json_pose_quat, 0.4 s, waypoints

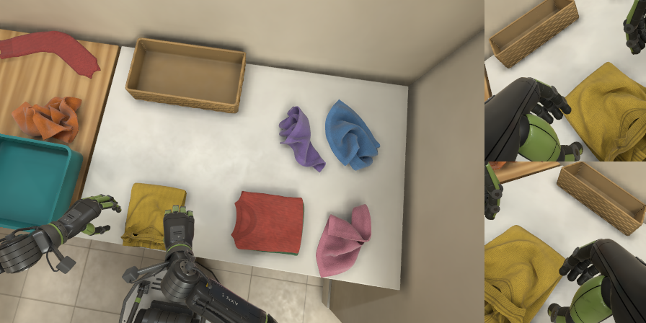R 500 -73 120, -7 23 -97, 97 25 -1, 41, tips 15 19 124, 21 74 125, 4 75 126, -13 75 122, -28 77 109. L 495 107 117, -7 -24 -97, -97 25 1, 41, tips 15 -19 124, 21 -75 125, 4 -75 125, -13 -75 122, -28 -77 109. Base. Camera 573 -264 897, 19 3 -98, 16 -99 0
{"right": {"position": [0.500, -0.073, 0.120], "rotation": [0.097, -0.607, -0.785, -0.069], "gripper": 0.041, "thumb": [0.015, 0.019, 0.124], "index": [0.021, 0.074, 0.125], "middle": [0.004, 0.075, 0.126], "ring": [-0.013, 0.075, 0.122], "little": [-0.028, 0.077, 0.109]}, "left": {"position": [0.495, 0.107, 0.117], "rotation": [0.101, 0.610, -0.782, 0.073], "gripper": 0.041, "thumb": [0.015, -0.019, 0.124], "index": [0.021, -0.075, 0.125], "middle": [0.004, -0.075, 0.125], "ring": [-0.013, -0.075, 0.122], "little": [-0.028, -0.077, 0.109]}, "base": [0.000, 0.000, 0.000]}

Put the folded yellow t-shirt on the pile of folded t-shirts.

{"right": {"position": [0.605, -0.054, 0.053], "rotation": [0.152, -0.610, -0.777, -0.006], "index": [0.021, 0.075, 0.125], "little": [-0.028, 0.076, 0.109]}, "left": {"position": [0.604, 0.096, 0.052], "rotation": [0.158, 0.615, -0.773, 0.011], "thumb": [0.015, -0.018, 0.125]}}
